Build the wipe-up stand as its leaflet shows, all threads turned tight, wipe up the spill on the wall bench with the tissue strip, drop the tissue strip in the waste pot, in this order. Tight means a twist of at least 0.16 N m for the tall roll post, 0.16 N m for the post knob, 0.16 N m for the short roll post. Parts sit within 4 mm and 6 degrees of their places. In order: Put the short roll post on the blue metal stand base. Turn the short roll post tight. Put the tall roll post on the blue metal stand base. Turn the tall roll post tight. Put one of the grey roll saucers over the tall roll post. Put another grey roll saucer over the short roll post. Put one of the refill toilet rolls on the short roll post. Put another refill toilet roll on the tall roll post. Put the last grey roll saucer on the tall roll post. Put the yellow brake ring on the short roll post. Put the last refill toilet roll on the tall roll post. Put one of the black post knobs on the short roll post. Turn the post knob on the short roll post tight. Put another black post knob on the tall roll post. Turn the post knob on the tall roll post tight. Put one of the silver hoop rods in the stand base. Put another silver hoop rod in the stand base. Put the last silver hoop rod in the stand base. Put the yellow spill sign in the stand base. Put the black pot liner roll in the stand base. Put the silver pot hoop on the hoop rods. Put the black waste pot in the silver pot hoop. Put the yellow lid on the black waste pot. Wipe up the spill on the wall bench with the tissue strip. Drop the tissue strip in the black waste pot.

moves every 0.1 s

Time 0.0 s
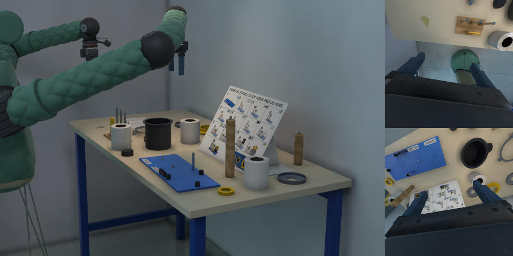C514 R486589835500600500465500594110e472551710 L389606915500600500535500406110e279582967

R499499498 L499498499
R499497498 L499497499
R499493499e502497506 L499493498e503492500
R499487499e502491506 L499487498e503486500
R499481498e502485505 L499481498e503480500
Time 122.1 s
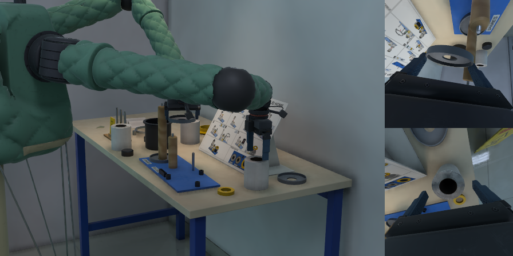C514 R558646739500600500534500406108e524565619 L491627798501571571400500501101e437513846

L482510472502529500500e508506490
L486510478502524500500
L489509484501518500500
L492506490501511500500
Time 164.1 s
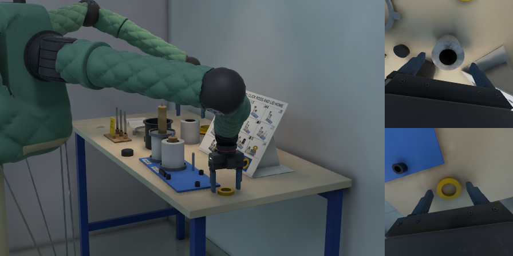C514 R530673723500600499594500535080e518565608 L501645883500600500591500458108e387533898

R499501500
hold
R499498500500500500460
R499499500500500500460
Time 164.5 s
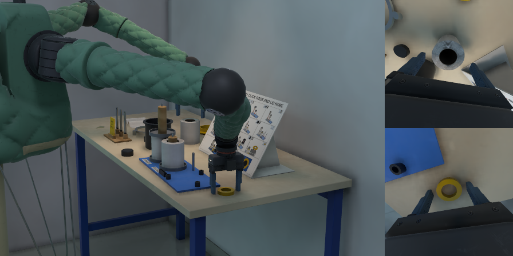C514 R530673723500600500594500535080e518565609 L501645883500600500591500458108e387533898

R499499500500500500460
R499498500500500500460
R499498500500500500490
R498498500500500500490
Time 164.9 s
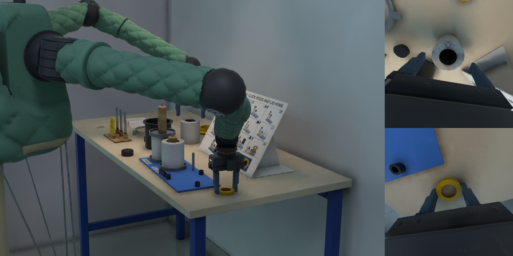C514 R531673723500600500594500535056e518565609 L501645883500600500591500458108e387533898

R498498500500500500490
hold
hold
hold
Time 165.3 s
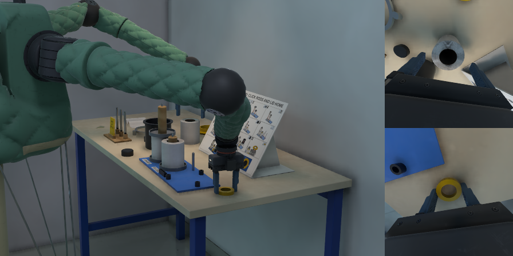C514 R530673723500600500594500535056e518565609 L501645883500600500591500458108e387533898

hold
R498488502
R495476505e503495504
R487468515e507493509
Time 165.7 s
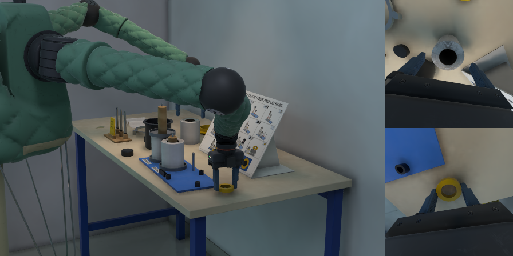C514 R530669724500600500594500535056e517564608 L501645883500600500591500458108e387533898

R479466526e513495519
R474468535e519496530
R470471539e522495536
R469473541
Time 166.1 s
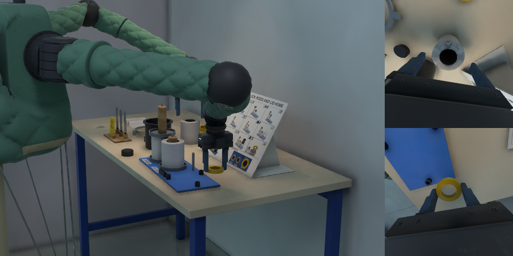C514 R520657737500600500594500535056e523562617 L501645883500600500591500458108e387533898

R467474543
R467475541
R467474542
R468475542e520494552
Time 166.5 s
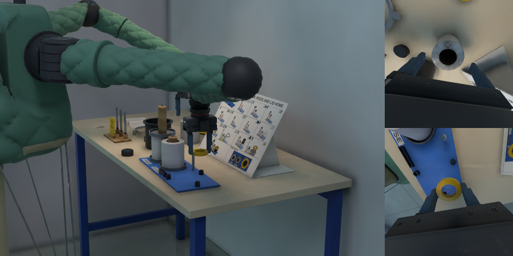C514 R507647754500600500594500534056e531560634 L501645883500600500591500458108e387533898

R467475542e519491554
R468475542e516493557
R468476541e514493556
R470479539
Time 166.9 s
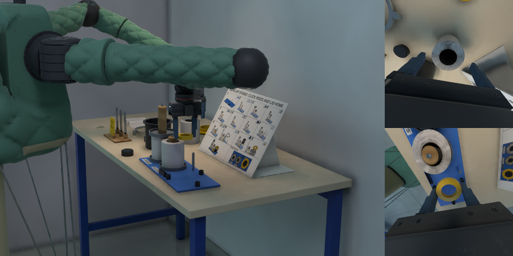C514 R494637771500600499594500535056e538557656 L501645883500600500591500458108e387533898

R473482535
R478492528
R483499521
R489504513
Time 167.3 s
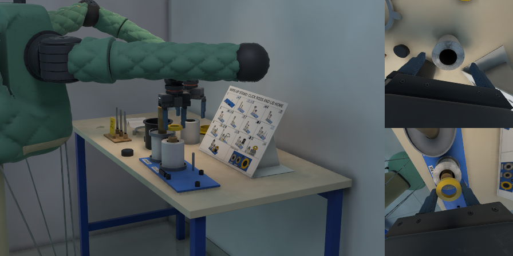C514 R485633784500600499594500535056e540556673 L501645883500600500591500458108e387533898

R494505506
R497503502
hold
hold
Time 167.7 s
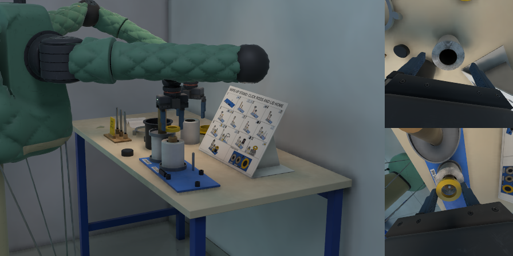C514 R484635785500600500594500535056e540557675 L501645883500600500591500458108e387533898

hold
hold
hold
hold
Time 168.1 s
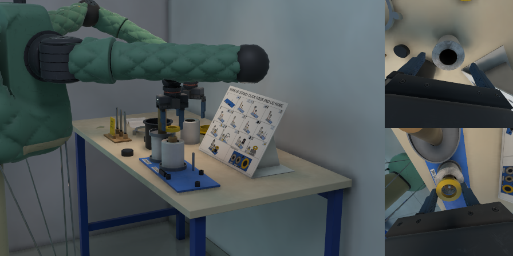C514 R484635785500600500594500535056e540557675 L501645883500600500591500458108e387533898

hold
hold
R499501499
R500504499
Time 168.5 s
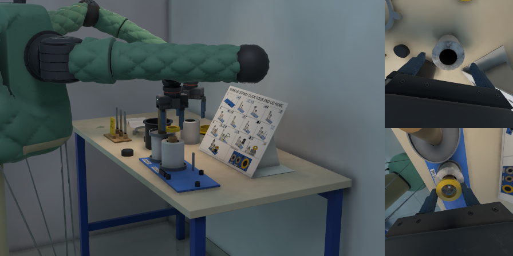C514 R484635785500600500594500535056e540557675 L501645883500600500591500458108e387533898

R500507500
R499507500
R499508500e500505505
R499509500e500505505
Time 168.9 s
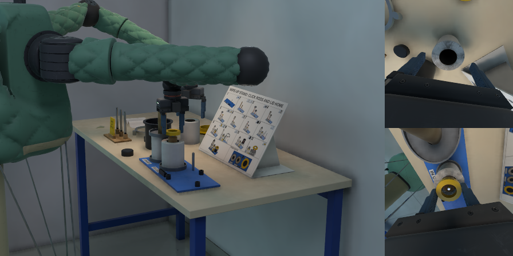C514 R484639785500600500594500535056e540559675 L501645883500600500591500458108e387533898

R499510500e500506505
R498510500
R499509500
R499508500
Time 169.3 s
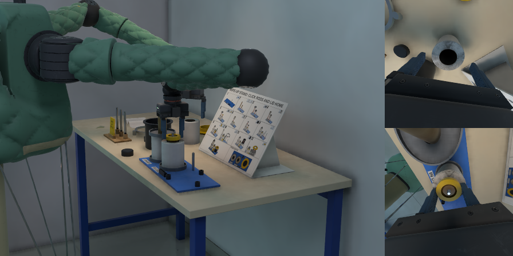C514 R484643785500600500594500535056e540561676 L501645883500600500591500458108e387533898

R499505499
hold
hold
hold
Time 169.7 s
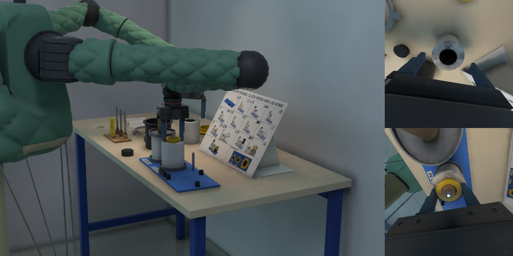C514 R484645785500600500594500535056e540562676 L501645883500600500591500458108e387533898

R498499500500500500518
hold
hold
hold
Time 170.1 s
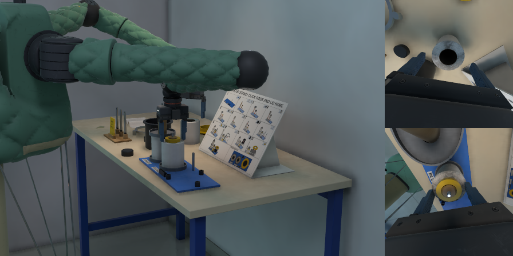C514 R484645785500600500594500535074e540562676 L501645883500600500591500458108e387533898

hold
hold
hold
hold
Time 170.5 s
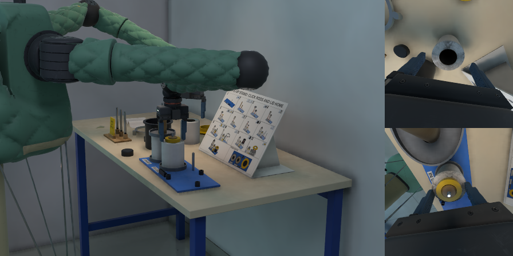C514 R484645785500600500594500535074e540562676 L501645883500600500591500458108e387533898

R499488500
R501476500500500500497
R508466500
R518463500e500481491 Le507508498
